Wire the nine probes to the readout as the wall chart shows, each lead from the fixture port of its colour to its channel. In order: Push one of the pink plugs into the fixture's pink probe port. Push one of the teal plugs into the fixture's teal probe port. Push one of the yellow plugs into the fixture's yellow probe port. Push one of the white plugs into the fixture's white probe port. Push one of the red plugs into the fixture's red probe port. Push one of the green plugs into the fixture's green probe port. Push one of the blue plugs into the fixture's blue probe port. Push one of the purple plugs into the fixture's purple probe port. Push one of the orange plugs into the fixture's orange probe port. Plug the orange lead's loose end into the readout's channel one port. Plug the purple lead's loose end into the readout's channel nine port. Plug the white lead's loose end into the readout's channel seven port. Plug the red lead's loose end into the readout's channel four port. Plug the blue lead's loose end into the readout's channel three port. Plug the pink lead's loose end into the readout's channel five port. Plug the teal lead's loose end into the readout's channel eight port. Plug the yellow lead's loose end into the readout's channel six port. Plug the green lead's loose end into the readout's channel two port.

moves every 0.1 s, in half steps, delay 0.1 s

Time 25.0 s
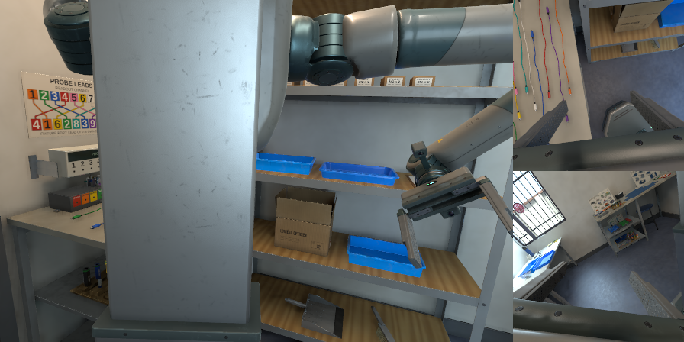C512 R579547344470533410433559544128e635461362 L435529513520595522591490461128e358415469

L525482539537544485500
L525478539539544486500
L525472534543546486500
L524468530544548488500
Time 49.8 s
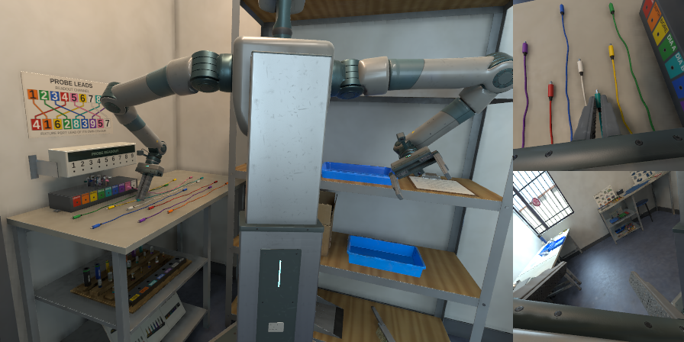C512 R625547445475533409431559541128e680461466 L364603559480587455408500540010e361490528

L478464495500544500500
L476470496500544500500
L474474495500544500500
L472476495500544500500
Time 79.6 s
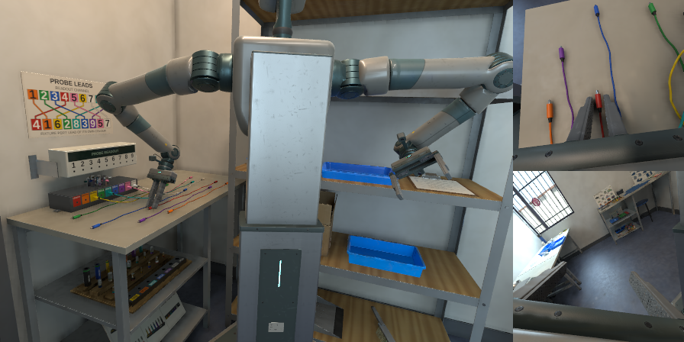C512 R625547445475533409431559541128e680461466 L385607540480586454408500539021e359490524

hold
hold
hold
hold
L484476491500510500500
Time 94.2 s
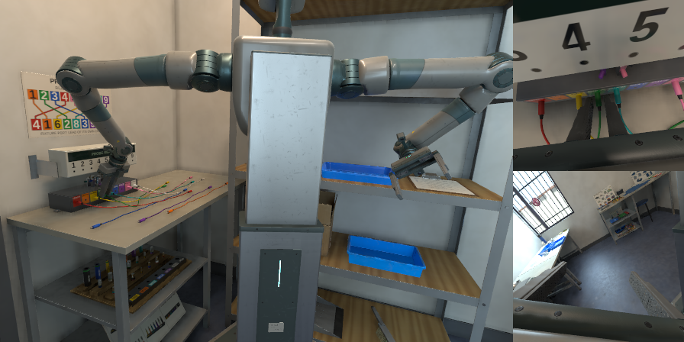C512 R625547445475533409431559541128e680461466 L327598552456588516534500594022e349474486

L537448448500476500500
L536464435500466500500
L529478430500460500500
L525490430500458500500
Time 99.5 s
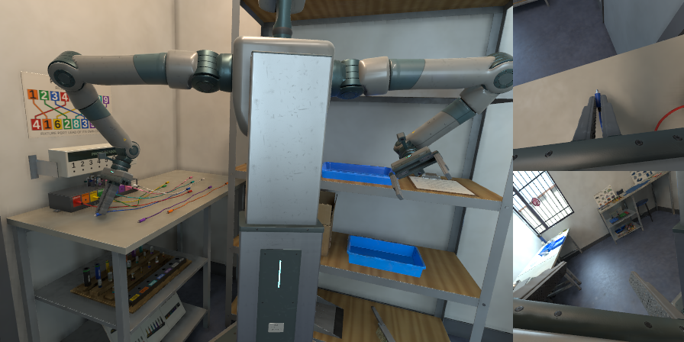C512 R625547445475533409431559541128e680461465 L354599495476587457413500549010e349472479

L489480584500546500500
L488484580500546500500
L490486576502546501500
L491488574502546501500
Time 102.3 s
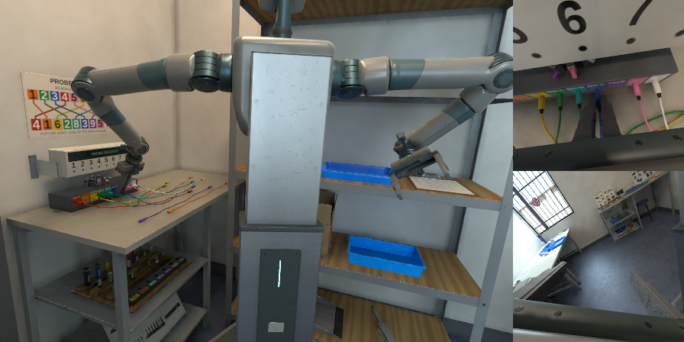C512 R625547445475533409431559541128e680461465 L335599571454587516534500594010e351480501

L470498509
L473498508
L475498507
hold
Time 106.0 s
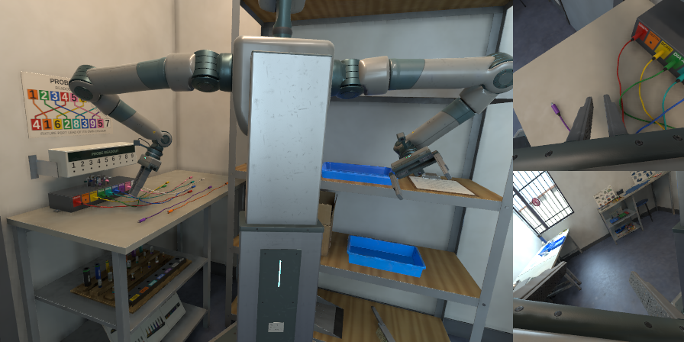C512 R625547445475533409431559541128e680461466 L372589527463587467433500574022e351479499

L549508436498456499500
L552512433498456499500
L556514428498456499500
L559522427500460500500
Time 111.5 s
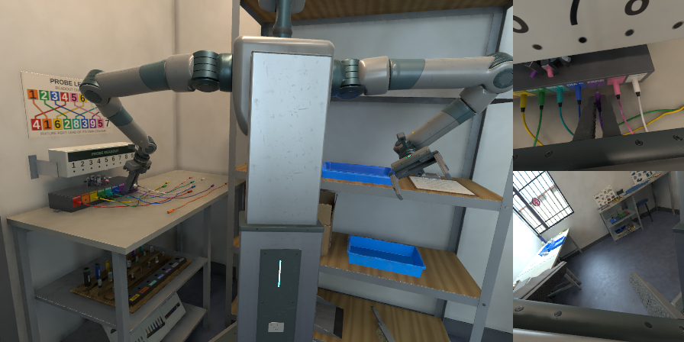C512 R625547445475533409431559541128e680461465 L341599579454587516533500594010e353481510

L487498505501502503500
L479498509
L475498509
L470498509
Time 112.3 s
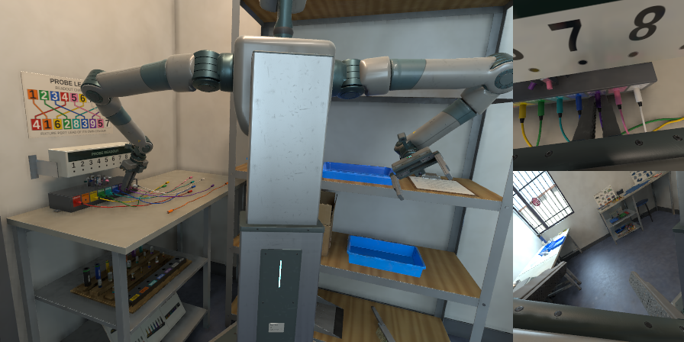C512 R625547445475533409430559541128e680461465 L337599581455588516534501594010e353481510

hold
L493498501
L503498499
L505498498
hold
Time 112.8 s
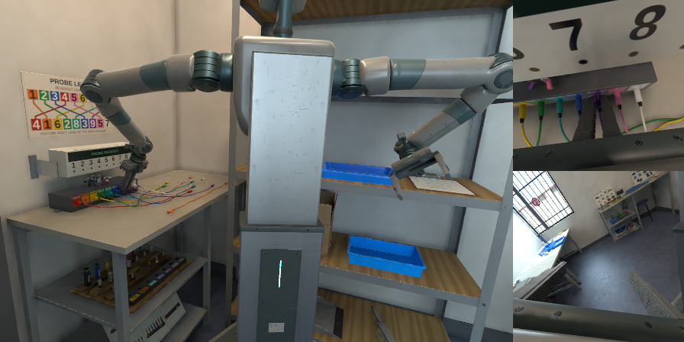C512 R625547445475533409431559541128e680461465 L337599581454587516534500594010e353481510

hold
hold
L503498499500500500511
hold
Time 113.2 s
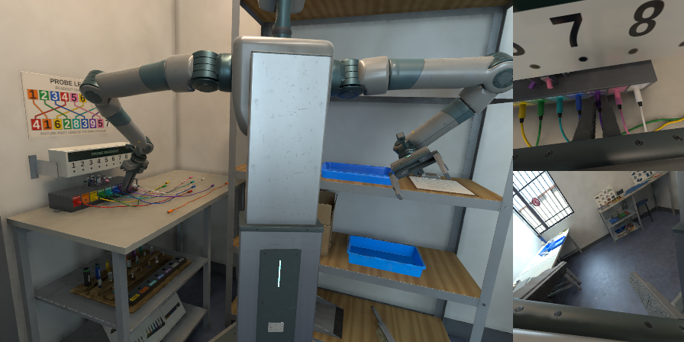C512 R625547445475533409431559541128e680461465 L337599581453587517534500594010e353481510

hold
hold
L503494497
L512474492
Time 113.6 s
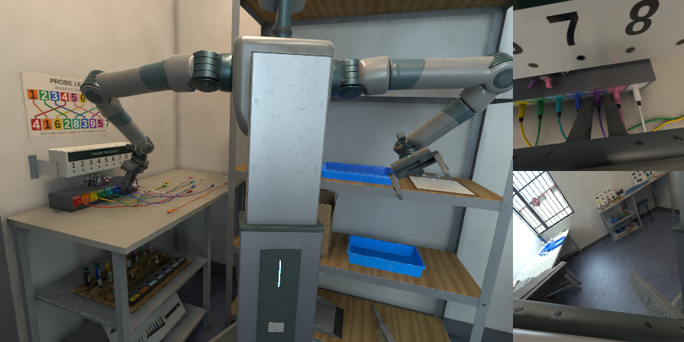C512 R625547445475533409431559541128e680461465 L337599581453587517534500594021e353482510

L525452487500498500500
L547444472500490500500
L565448460500478500500
L573464450500466500500
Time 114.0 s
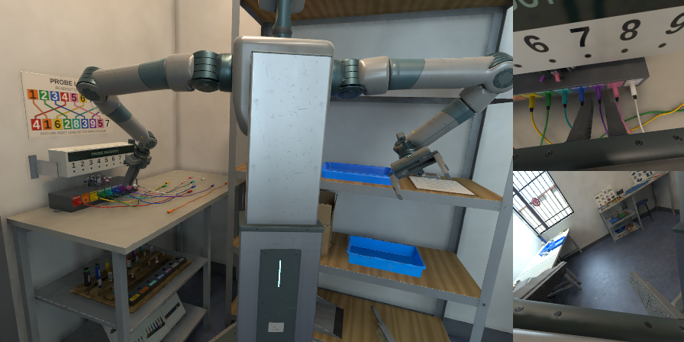C512 R625547445475533409431559541128e680461465 L343591578453587515531500595021e352479507

L572478448500460500500
L567490448500456500500e507504529
L565494449500456500500
L561496452498456499500
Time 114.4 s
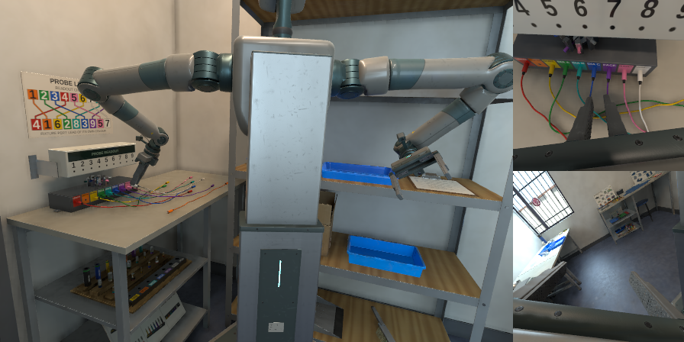C512 R625547445475533409431559541128e680461465 L355588569450587504507499600021e352479508

L559498453498456499500
L556498454498456499500
L556500454500456500500
L555500456500456500500
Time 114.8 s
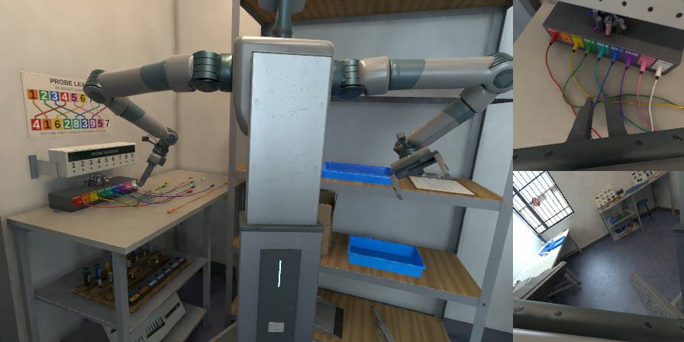C512 R625547445475533409431559541128e680461465 L366587561451587490480500598021e354481513

L555502456500456500500
L555504456498456499500
L556504459498456499500
L555504458498456499500
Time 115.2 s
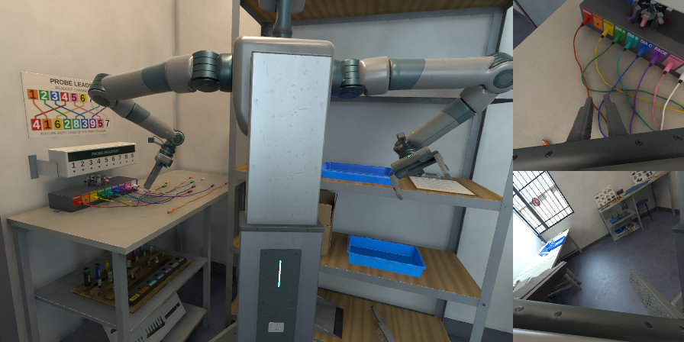C512 R625547445475533409431559541128e680461465 L376588554456587478454500589021e355483517

L557504457500456500500
L557504457500456500500
L560506456500456500500e508510516
L562508455498456499500
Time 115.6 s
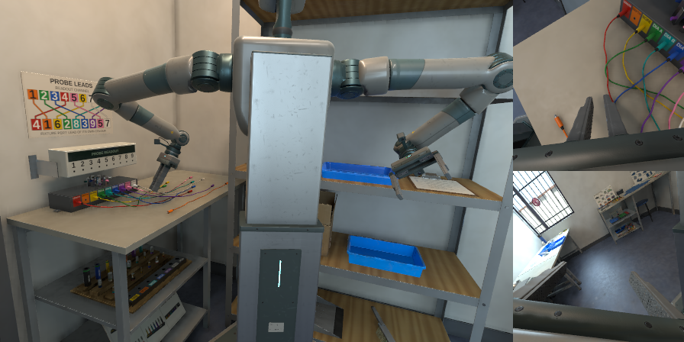C512 R625547445475533409431559541128e680461465 L386589547463587466432500573021e357486520

L565508454498456499500
L568510451498454499500
L572514448500456500500
L574522447500460500500
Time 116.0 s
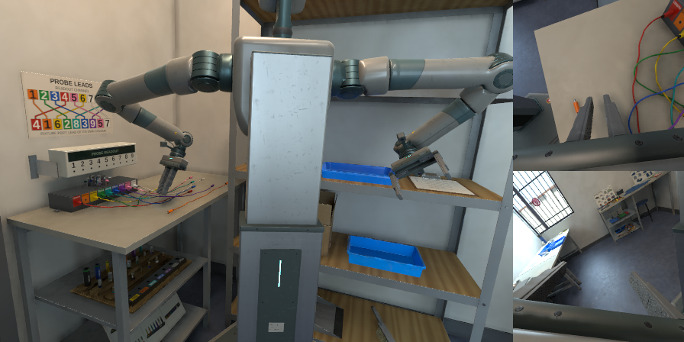C512 R625547445475533409431559541128e680461465 L398591539474587457415500552021e358488522

L573528450501468498500
L552522463501480498500
L526512480501490498500
hold
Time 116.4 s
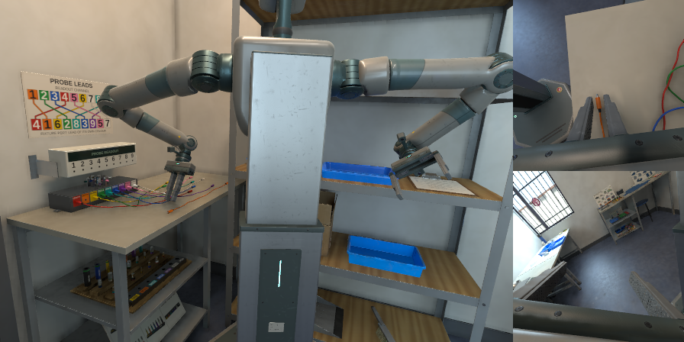C512 R625547445475533409431559541128e680461465 L409595532482587454407500536021e360493523

hold
hold
L498528499500498500500
L498554499500496500500
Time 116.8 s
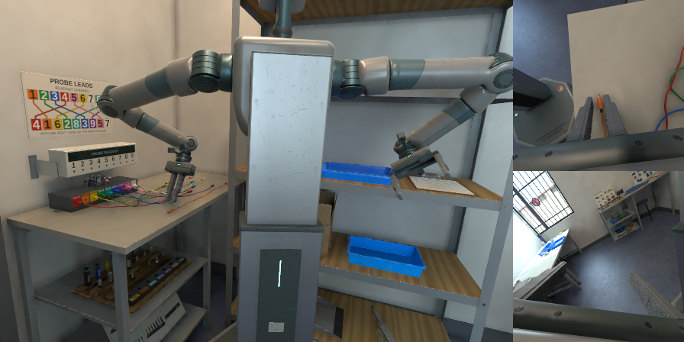C512 R625547445475533409431559541128e680461465 L410595531483587454406500535021e360493523

L499564497
L498554499
L499532497500500500500e510512513
L499514497
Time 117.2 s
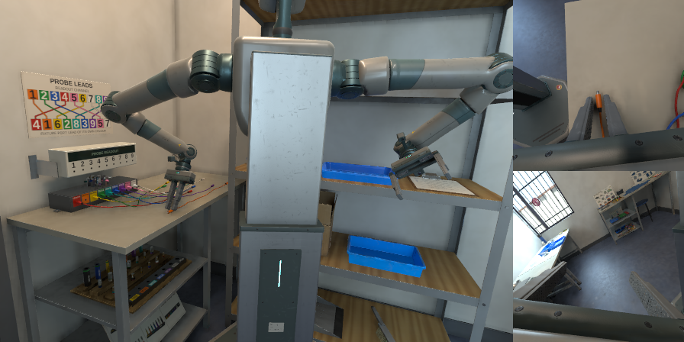C512 R625547445475533409431559541128e680461465 L409606531483586453406500534021e362498525

hold
hold
L498500499
L498500499500500500478
hold
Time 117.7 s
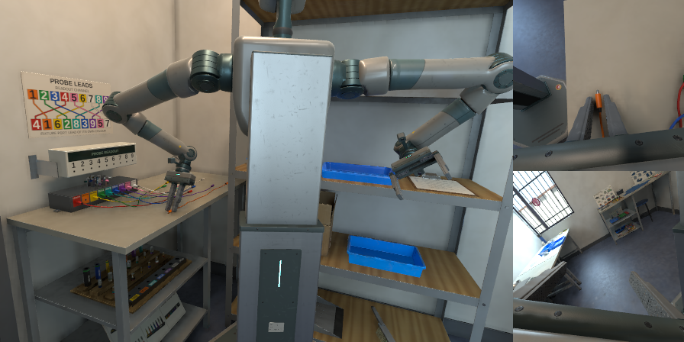C512 R625547445475533409431559541128e680461465 L409607531483586453406500534021e363499526

hold
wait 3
L480476496500508500500
L457452495502518501500
L429442494503530499500
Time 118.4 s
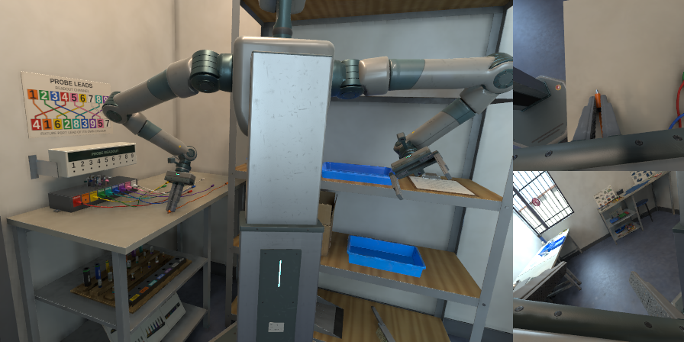C512 R625547445475533409431559541128e680461465 L409606531483586453406500534010e362498526

L414450492500538500500
L410464492500544500500
L411472495500546500500
L415480497500546500500
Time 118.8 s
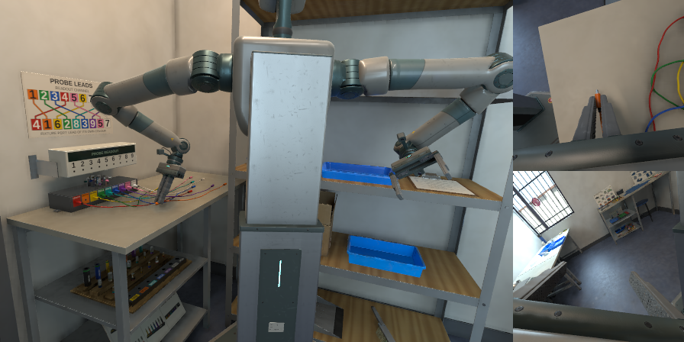C512 R625547445475533409431559541128e680461465 L395597530474587458416500554010e357490517

L418482498499546502500
L422486495499546502500
L424488496502546501500
L425490497502546501500
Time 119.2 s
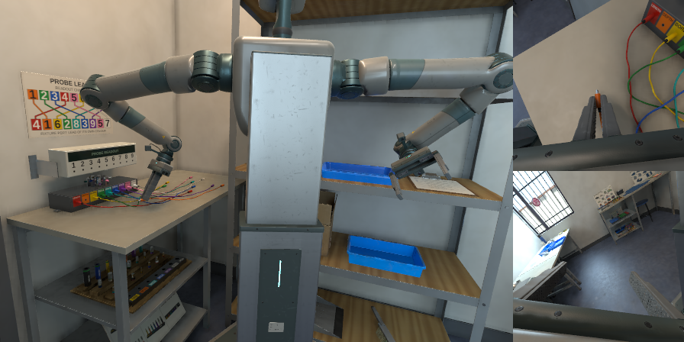C512 R625547445475533409431559541128e680461465 L380594530463587467434501575010e353485508

L427492498502546501500
L426492499500546500500
L426494499500546500500
L426496501500546500500
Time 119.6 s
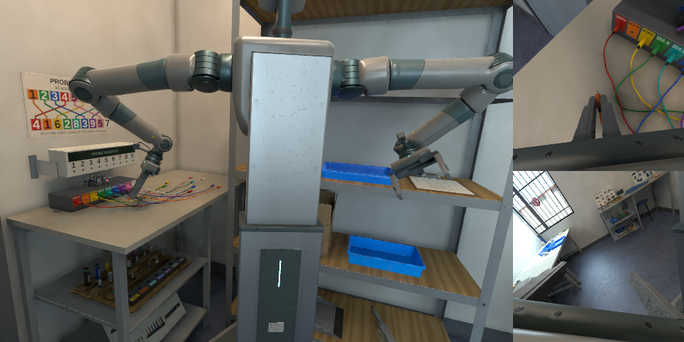C512 R625547445475533409431559541128e680461465 L367592530455587479458500591010e351480497

L426498499502546501500
L426498501502546501500
L424498501502546501500
L421502502501546498500
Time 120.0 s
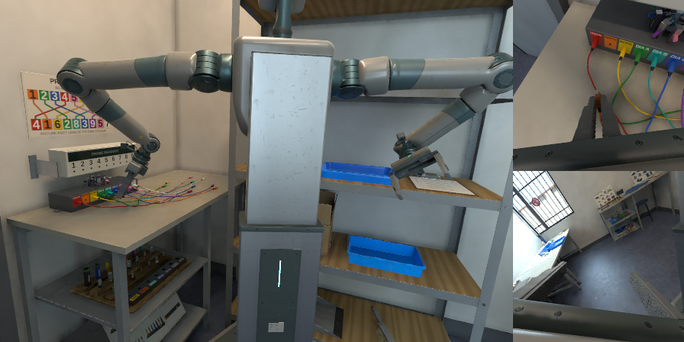C512 R625547445475533409431559541128e680461465 L355592530452587491482500598010e349475486

L417506502501546498500
L413510505500546500500
L411516506502546501500
L414526507502538501500
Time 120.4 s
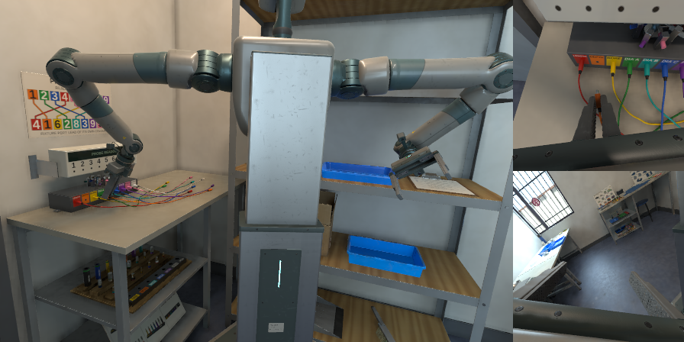C512 R625547445475533409431559541128e680461465 L339593530452587506514500599010e349470476

L423532509500528500500
L451524508500516500500
L477512503
hold
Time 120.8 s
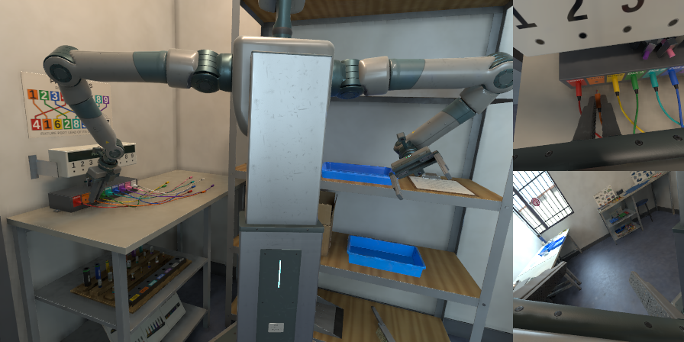C512 R625547445475533409431559541128e680461465 L325599532454587516533500594010e349469475

L501498498
hold
hold
hold
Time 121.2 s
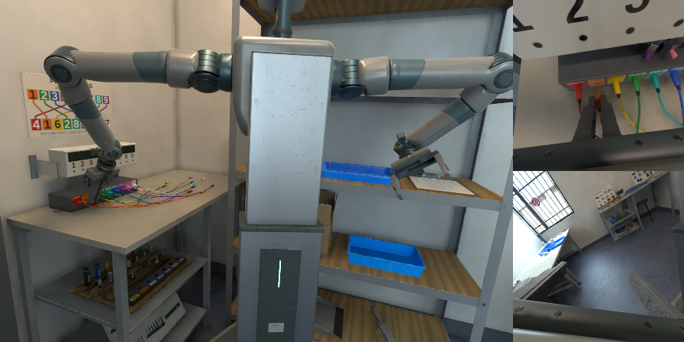C512 R625547445475533409431559541128e680461465 L325599532454587516533500594010e349469475

hold
L492498503501502498500
L484496508499502497500
L476496510
L474498511
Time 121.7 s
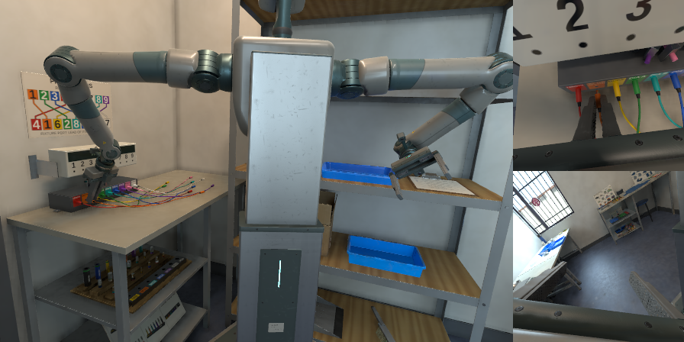C512 R625547445475533409431559541128e680461465 L323599533455588516534500594010e349469475

L469498511
L469498511
L472498510
hold
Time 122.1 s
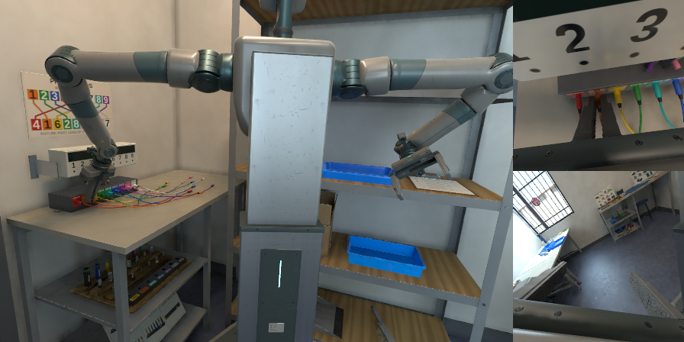C512 R625547445475533409431559541128e680461465 L320599534457589516534500594010e349469475

hold
hold
L493498501
L503498499
L505498498
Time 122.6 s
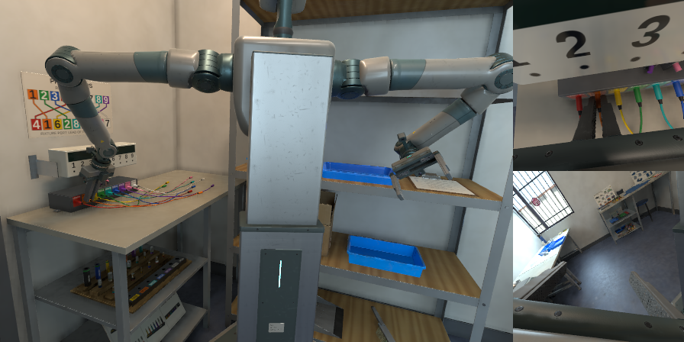C512 R625547445475533409431559541128e680461465 L319599534456589516534500594010e349469476

hold
hold
hold
L504498500501500498512
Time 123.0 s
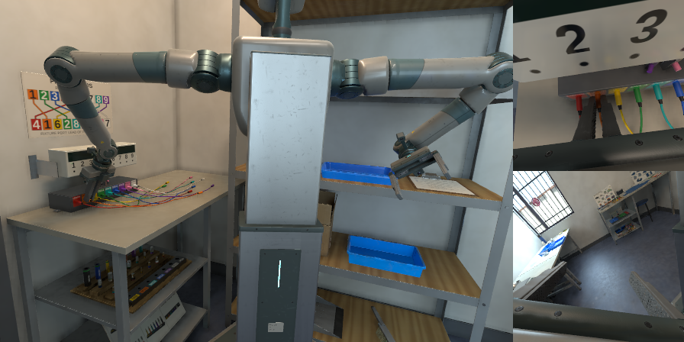C512 R625547445475533409431559541128e680461465 L319599534455588516534500594010e349469475

hold
L503498499
hold
hold
hold
